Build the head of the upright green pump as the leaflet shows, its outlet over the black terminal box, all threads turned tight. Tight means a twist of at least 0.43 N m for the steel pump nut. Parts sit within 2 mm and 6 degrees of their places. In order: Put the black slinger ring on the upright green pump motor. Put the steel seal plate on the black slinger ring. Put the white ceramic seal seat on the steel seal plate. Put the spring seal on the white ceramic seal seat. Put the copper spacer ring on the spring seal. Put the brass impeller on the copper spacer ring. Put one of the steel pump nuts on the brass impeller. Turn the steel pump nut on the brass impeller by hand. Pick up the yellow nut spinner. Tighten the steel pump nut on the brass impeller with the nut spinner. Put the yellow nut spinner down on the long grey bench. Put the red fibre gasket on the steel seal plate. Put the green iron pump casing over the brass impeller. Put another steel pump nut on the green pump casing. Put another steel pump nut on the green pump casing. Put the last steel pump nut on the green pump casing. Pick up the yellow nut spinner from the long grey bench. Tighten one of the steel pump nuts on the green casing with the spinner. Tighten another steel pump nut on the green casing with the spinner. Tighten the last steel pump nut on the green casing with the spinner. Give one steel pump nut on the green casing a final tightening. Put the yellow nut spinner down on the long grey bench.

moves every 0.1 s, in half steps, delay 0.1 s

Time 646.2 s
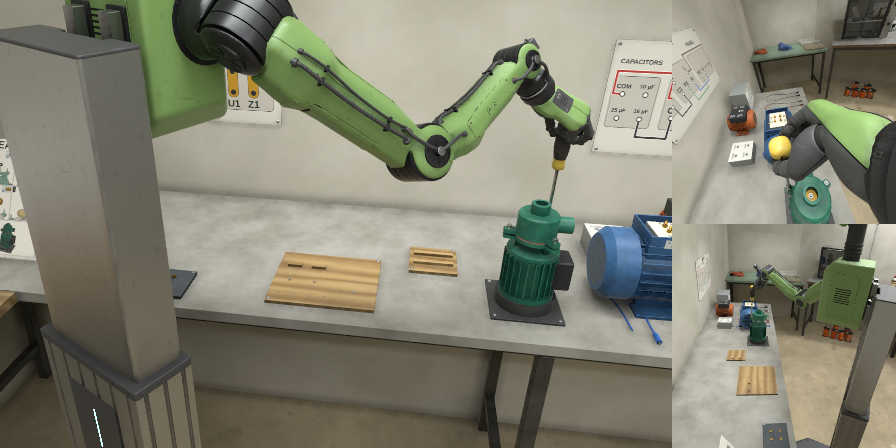C527 R616598537523578557587509452025t514526624i524565626m506568624r490543556e532587474

hold
Rt503516496i499493498m500493499
R500502504497498501500t501505499i500498499m500498500
R502500507493496506500t500499500i500501500m500501500
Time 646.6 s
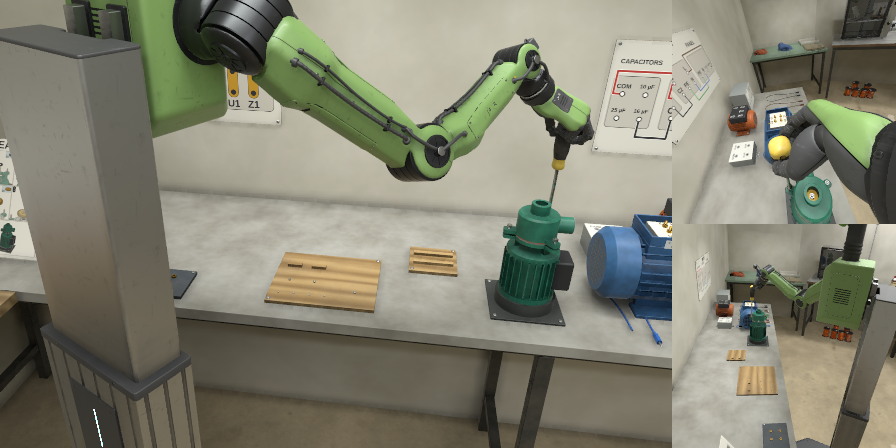C527 R616598537523578557587509452025t514526624i524565626m506568624r490543556e532587474

R503500508485492511500t500498500i500502500m500502500
R505498508475484516500t500497500i500503500m500503500
R507496509461468519500i500503500m500503500
R506494511449448521500i500503500r500500501
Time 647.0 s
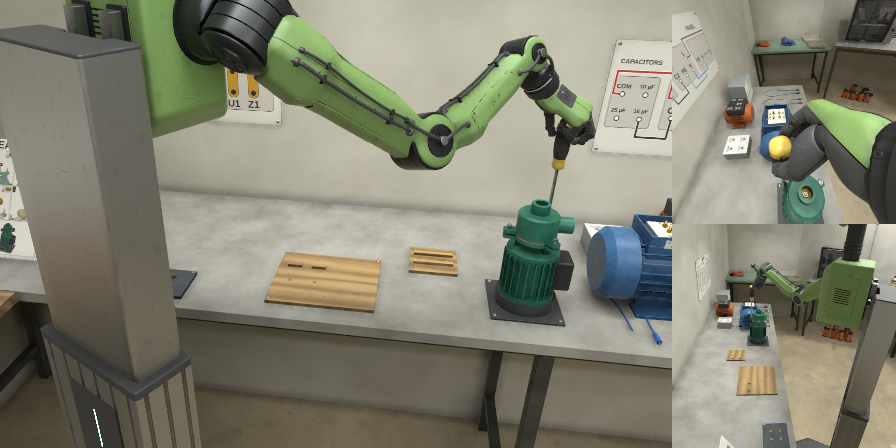C527 R616598538514586549589510456030t514524624i524567626m506570624r490543556e534582479

R505494510445428515500t501499500i500504500m500500501r500498505
R505494510445414509500i500502500r500499505
R500498511449406500500t501500500r500499505
R496498511452402492500r500499505
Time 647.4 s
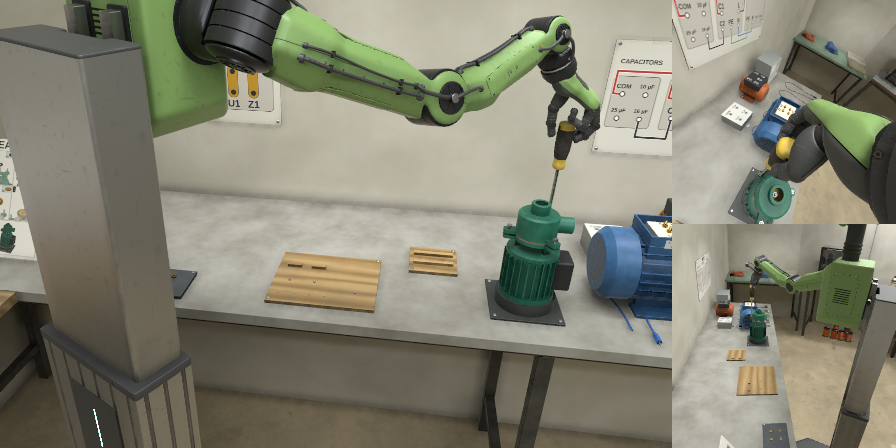C527 R616598539488599508599512506034t514522624i524571626m506571625r490541560e539562492

R493502508453404482500r500499505
R493500508455406472500
R489504506455410461500
R485506505458414454500
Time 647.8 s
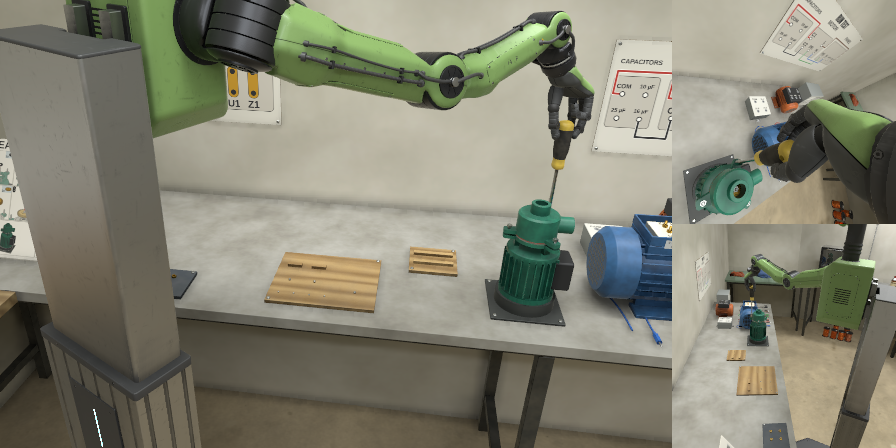C527 R616598539505597475580511559034t515522624i524571626m506571625r490540565e538563494

R487506501466432455500
R490504498476452463500
R494502498487474478500
hold
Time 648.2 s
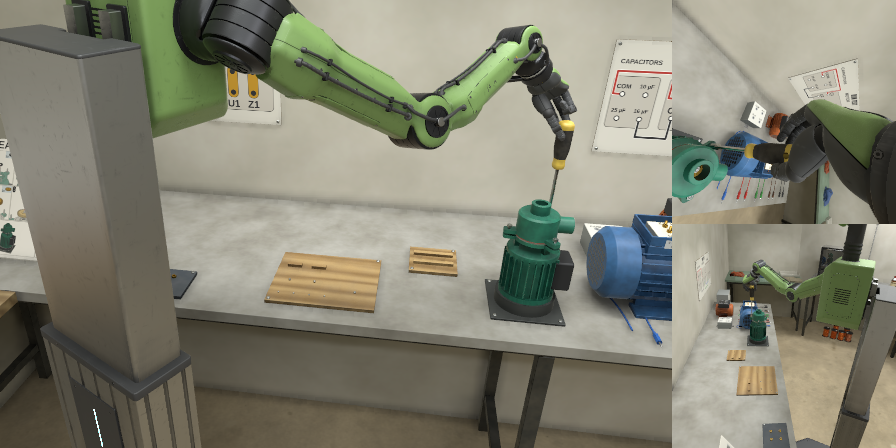C527 R615598540548581466546510588034t515522624i524571626m506571625r490540566e532579488

hold
hold
hold
hold
